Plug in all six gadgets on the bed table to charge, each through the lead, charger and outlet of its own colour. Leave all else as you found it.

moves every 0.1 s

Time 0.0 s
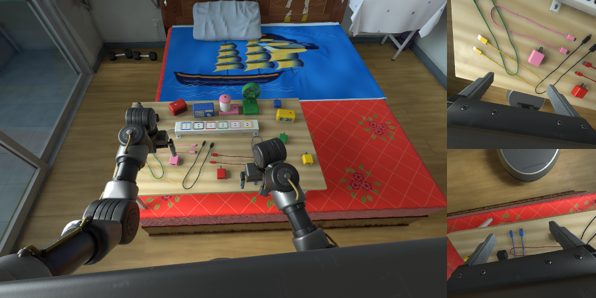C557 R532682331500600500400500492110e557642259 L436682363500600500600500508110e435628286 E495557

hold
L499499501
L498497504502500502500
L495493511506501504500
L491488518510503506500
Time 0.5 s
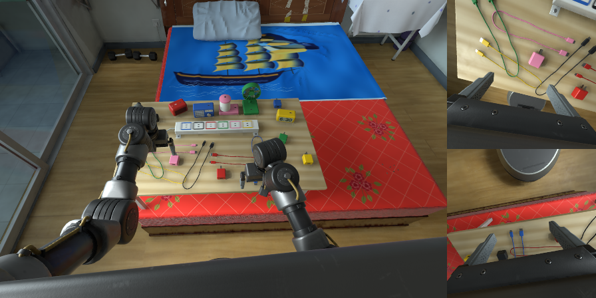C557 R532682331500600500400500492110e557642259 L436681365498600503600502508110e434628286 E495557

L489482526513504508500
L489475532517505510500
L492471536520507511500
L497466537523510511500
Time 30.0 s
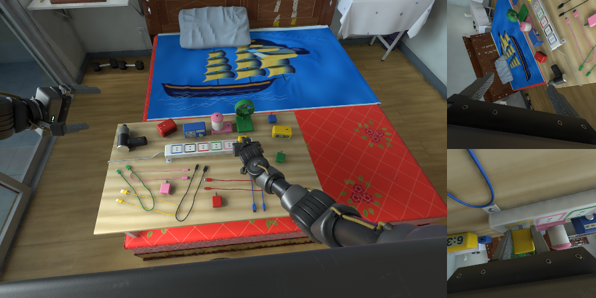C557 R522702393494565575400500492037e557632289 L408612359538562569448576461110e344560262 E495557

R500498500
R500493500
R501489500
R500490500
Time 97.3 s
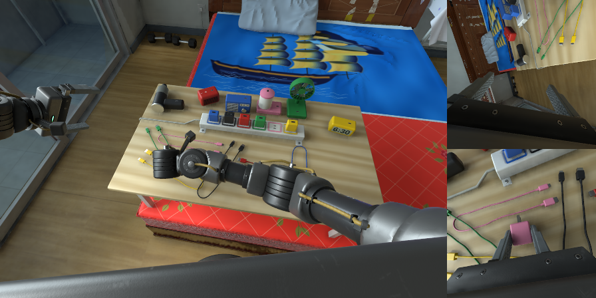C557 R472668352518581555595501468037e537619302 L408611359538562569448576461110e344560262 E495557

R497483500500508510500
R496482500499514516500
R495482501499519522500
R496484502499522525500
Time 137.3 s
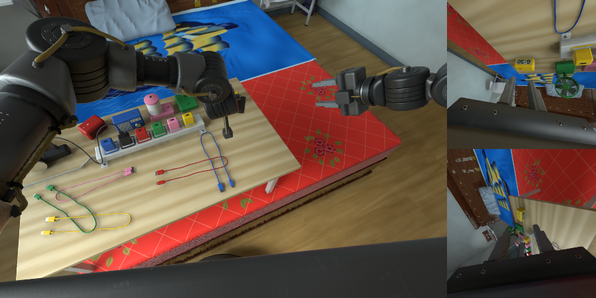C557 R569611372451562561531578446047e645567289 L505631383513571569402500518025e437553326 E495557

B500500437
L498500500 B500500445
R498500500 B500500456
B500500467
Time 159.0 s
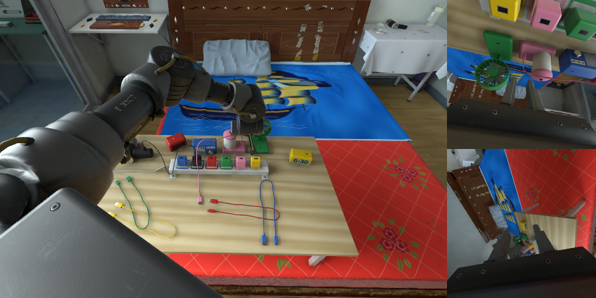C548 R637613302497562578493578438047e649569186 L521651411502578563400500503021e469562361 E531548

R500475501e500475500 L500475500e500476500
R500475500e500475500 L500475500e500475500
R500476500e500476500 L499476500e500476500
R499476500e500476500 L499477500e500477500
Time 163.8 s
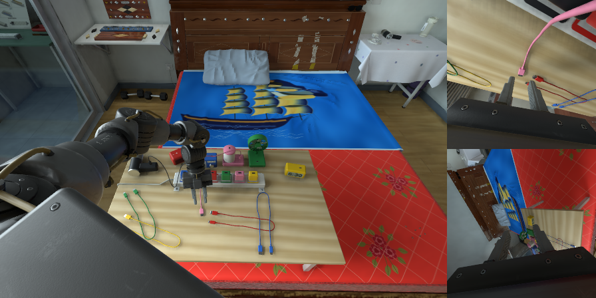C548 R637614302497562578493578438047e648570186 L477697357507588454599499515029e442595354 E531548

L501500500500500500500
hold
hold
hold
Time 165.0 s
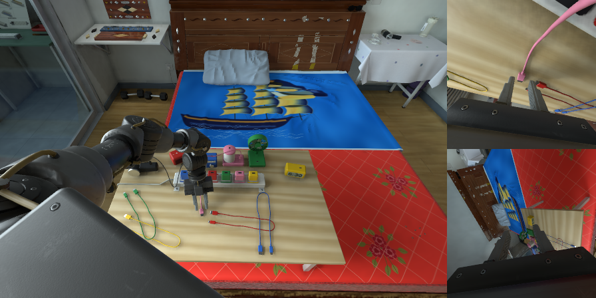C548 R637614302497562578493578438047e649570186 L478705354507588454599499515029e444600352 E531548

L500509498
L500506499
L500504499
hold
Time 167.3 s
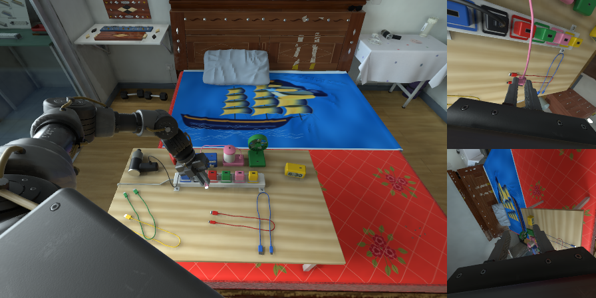C548 R637614302497562578493578438047e649570186 L485677369544589490589456494014e409584351 E531548

L531486530535490494500
L528491528535487501500
L526496523534486506500
L525497520534486510500
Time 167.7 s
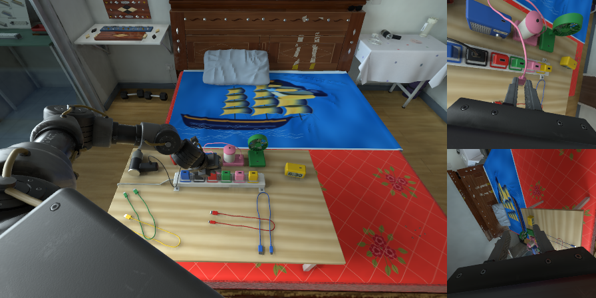C548 R637614302497562578493578438047e649570186 L496673380540584537592461489014e407588349 E531548

L525499517534487513500
L526501513534487515500e554528505
L528505507533488517500
L530506502531489518500
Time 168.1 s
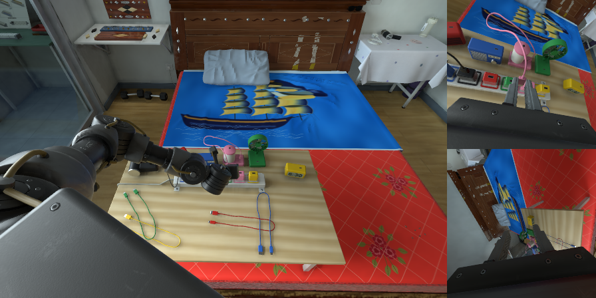C548 R637614302497562578493578438047e649570186 L506674384516564576599485492014e427598350 E531548

L532508497526492515500
L533508493519495511500
L525509490511497507500
R498499499 L516507490505498503500
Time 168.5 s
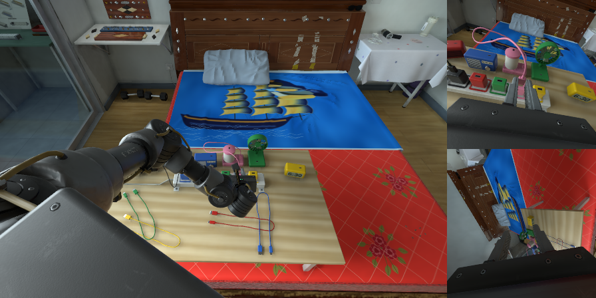C548 R637614302497562578493578438047e648570186 L516677381503546589600500497014e455602349 E531548

L507504495
hold
hold
L501500500
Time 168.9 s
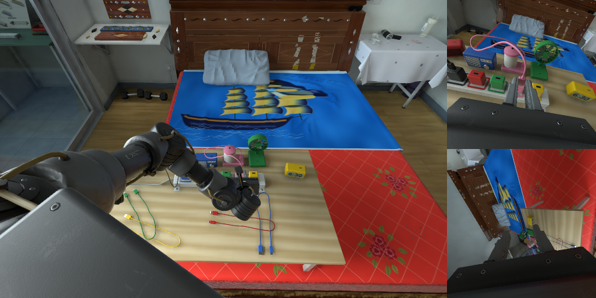C548 R637614302497562578493578438047e649570186 L518678380502545589600499498014e459604348 E531548

hold
hold
hold
hold
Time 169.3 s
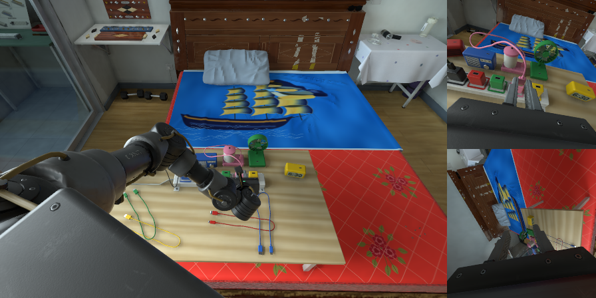C548 R637614302497562578493578438047e649570186 L518678380502545589600499498014e459604348 E531548

L500502504
L500504508501500501500
L500508513
L500511515
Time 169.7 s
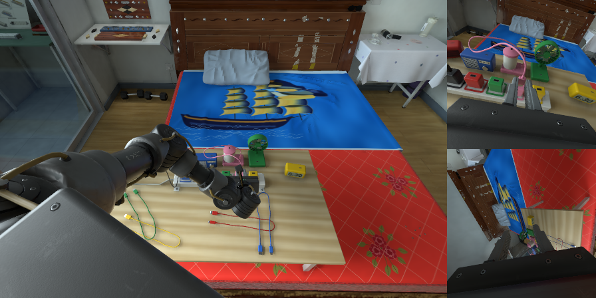C548 R637614302497562578493578438047e648570186 L518680384502544590600500498014e460605347 E531548

L499512514
L500510509
L500508505
L500506503
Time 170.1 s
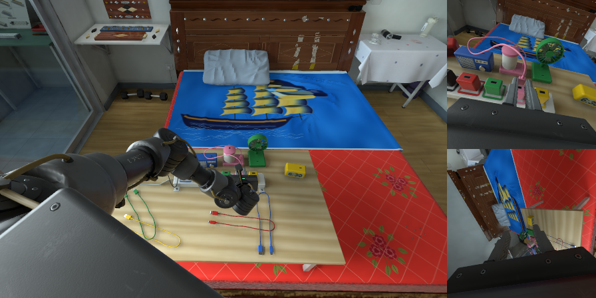C548 R637614302497562578493578438047e649570186 L518684388502544590600500498014e460607346 E531548

L500506501
L500506500
L500507499
L499506500
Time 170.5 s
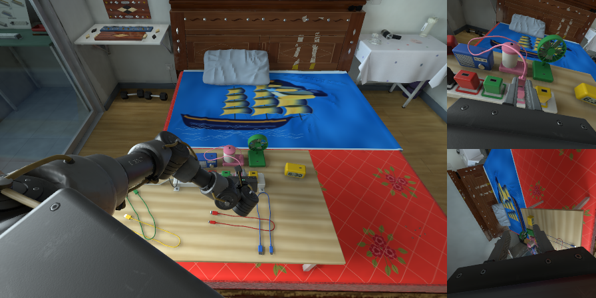C548 R637614302497562578493578438047e649570186 L518686388502544590600500498014e461608344 E531548

L500504500
L500502500499501500500
L500502500
hold
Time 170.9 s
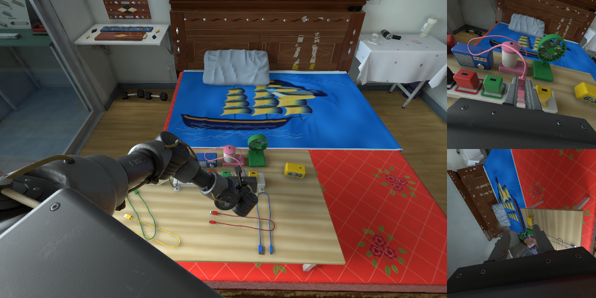C548 R637614302497562578493578438047e649570186 L518687388503544590600500497014e461609345 E531548

hold
L500504500
L500507500
L500508500
L500509500
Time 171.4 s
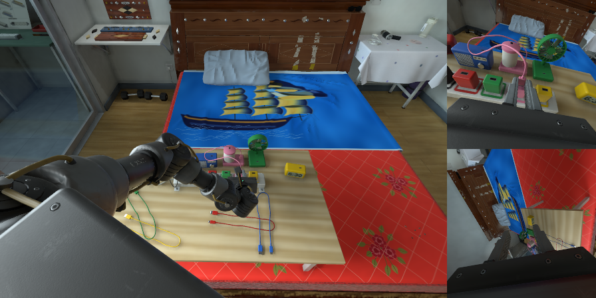C548 R637614302497562578493578438047e649570187 L518687388502543590600500497014e462609344 E531548

hold
hold
hold
hold
hold
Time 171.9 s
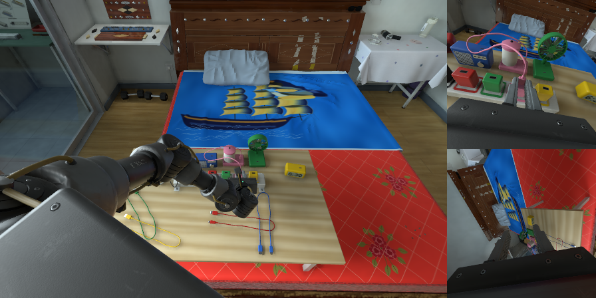C548 R637614302497562578493578438047e649570187 L518688388502544590600500497014e462610344 E531548

L500501501
L500499500
hold
L500499500500500500511
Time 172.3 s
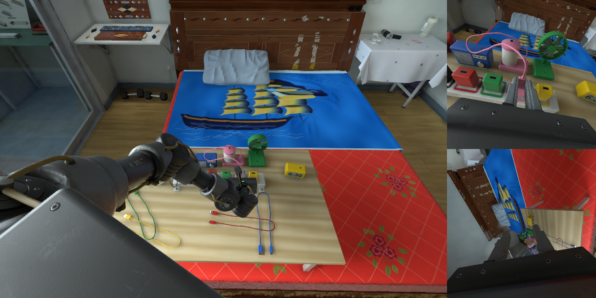C548 R637614302497562578493578438047e649570186 L518688387503545589600500497014e461609343 E531548

hold
hold
hold
hold
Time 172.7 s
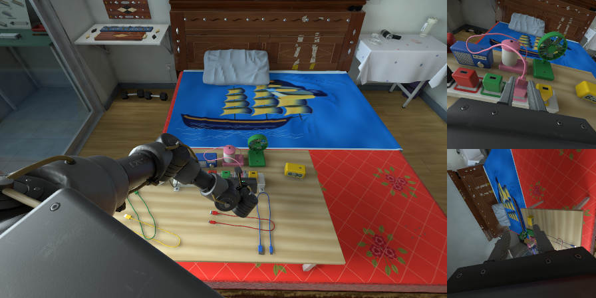C548 R637614302497562578493578438047e648570186 L518688388503545589600500497025e462609344 E531548

L499498497
L499495493
L499491488
L500486484
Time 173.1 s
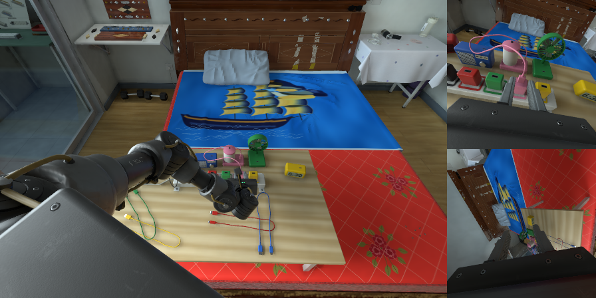C548 R637614302497562578493578438047e649570186 L518686384503545589600500497025e461608344 E531548

L500481482
L499479482
L499483486
L500488491
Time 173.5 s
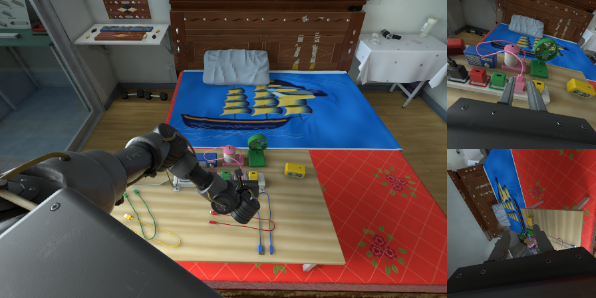C548 R637614302497562578493578438047e649570186 L518678378503545589600500497025e460604348 E531548

L500494495
hold
hold
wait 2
L499493501499501500500
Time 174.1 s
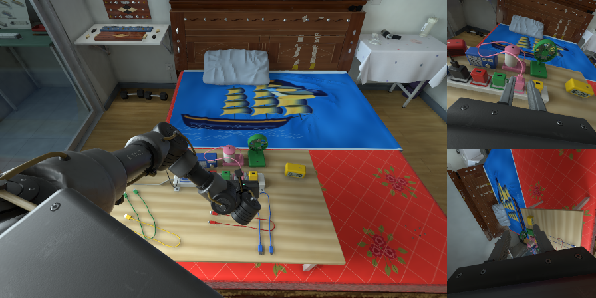C548 R637614302497562578493578438047e649570186 L518677377503545589600500497025e460604348 E531548

L498484502498504501500
L494469505496511504500
L491459506495517506500
L487451509494523508500
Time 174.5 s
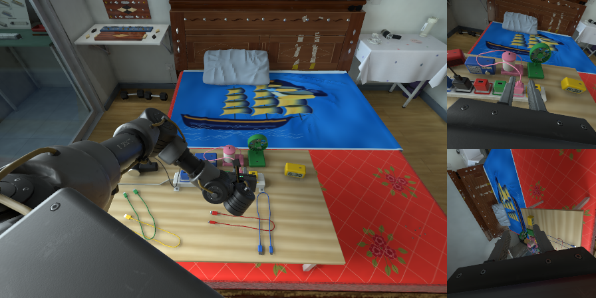C548 R637614302497562578493578438047e648570186 L516667378512549586599504484025e451594355 E531548

L486450509493526508500
L485449510494529508500e434447512
L484449509496530508500e436443506
L484448509497532507500
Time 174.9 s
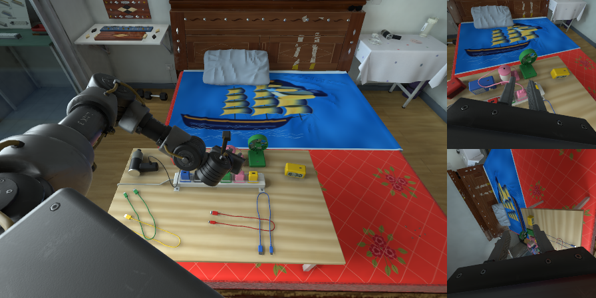C548 R637614302497562578493578438047e649570186 L511647382537558573585512448025e428573360 E531548

L483449508498533507500
L483449507499533505500
L482449507500533504500
L484455506501530502500
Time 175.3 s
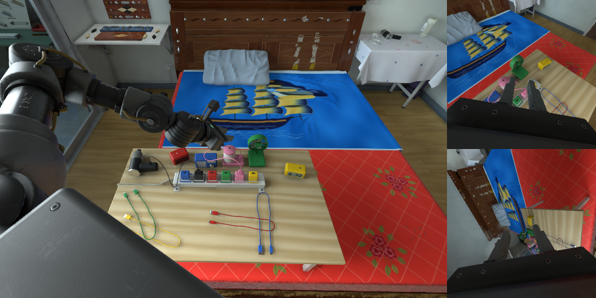C548 R637614302497562578493578438047e649570186 L504627385560562551553517417025e403555355 E531548

L486463505501525501500
L491474504501518500500
L495483503501511500500
L498492502501506500500
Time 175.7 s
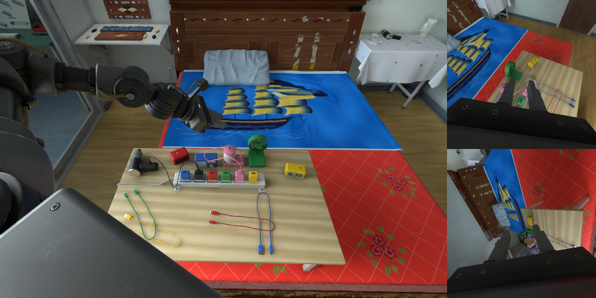C548 R637614302497562578493578438047e649570186 L500615387571562534529519406025e393550349 E531548

L499497501500502500500
hold
hold
hold
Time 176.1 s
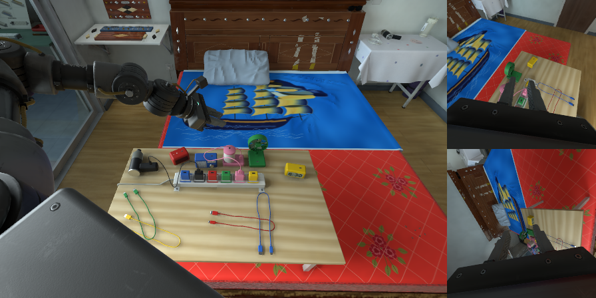C548 R637614302497562578493578438047e649570186 L500615387571562533527519406025e393550348 E531548

B500500502
B500500508
B500500518
B500500529
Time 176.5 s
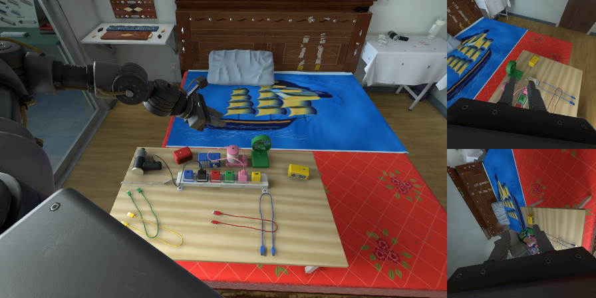C548 R637614302497562578493578438047e648570185 L500615387571562533527519406025e394550350 E531548

R498499502 L498500500 B500500539
L497500501 B500500547
B500500556
B500500563
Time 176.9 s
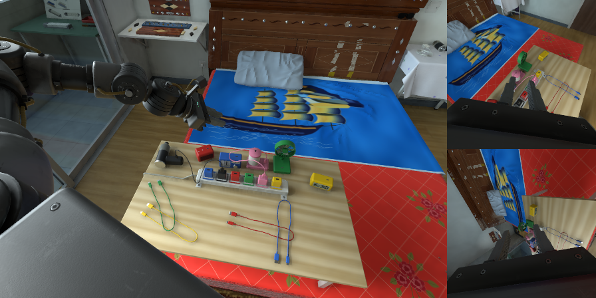C548 R637614303497562578493578438047e649570187 L499615387571562533527519406025e392550348 E531548

R500500500 L499500499 B500500571
R499500500 B500500576
B500500581
B500500583
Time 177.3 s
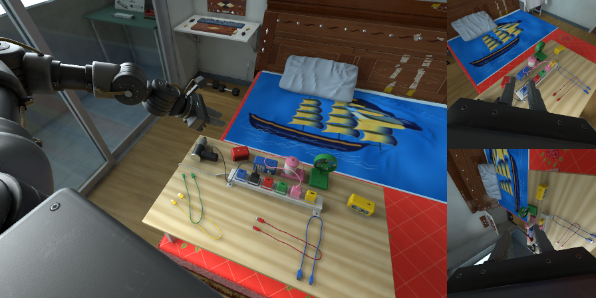C548 R637614303497562578493578438047e647570182 L499615387571562533527519406025e396550351 E531548

R499500500 B500500585
R500500500 B500500587
B500500586
B500500585
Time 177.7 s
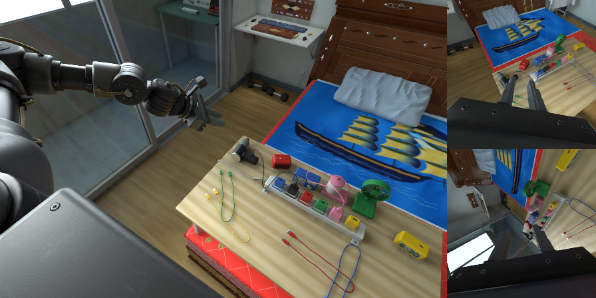C548 R637614303497562578493578438047e647570182 L499615387571562533527519406025e396550351 E531548

B500500582
B500500578
B500500572
B500500566
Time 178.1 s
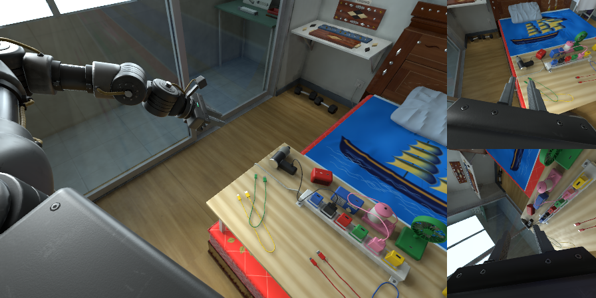C548 R637614303497562578493578438047e648570183 L499615387571562533527519406025e395550350 E531548

B500500559
R501500498 B500500551
L501499500 B500500543
B500500533
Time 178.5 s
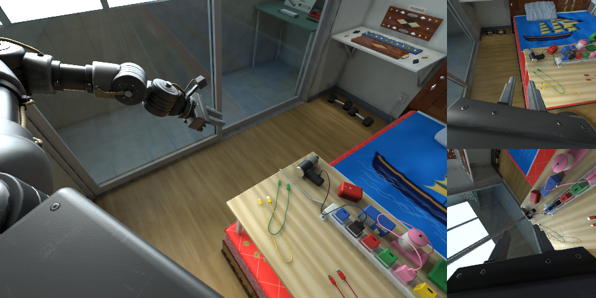C548 R637614303497562578493578438047e649570187 L499615387571562533527519406025e392550348 E531548

L502499500 B500500523
R501500499 L502500499 B500500513
R502500498 L502500499
hold
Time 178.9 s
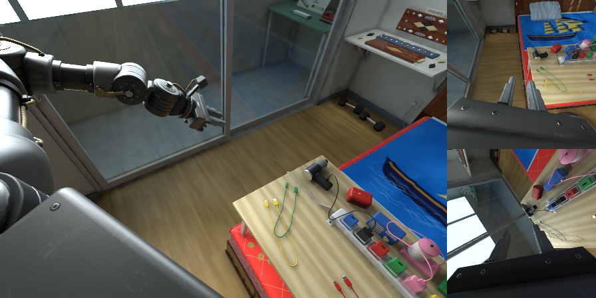C548 R637614302497562578493578438047e649570186 L500615387571562533527519406025e393550348 E531548

hold
L500500500
hold
hold
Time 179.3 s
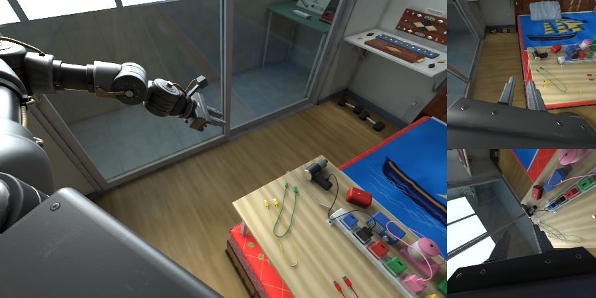C548 R637614302497562578493578438047e649570186 L500615387571562533527519406025e393550348 E531548

E494500
E475500
E445500
E410500
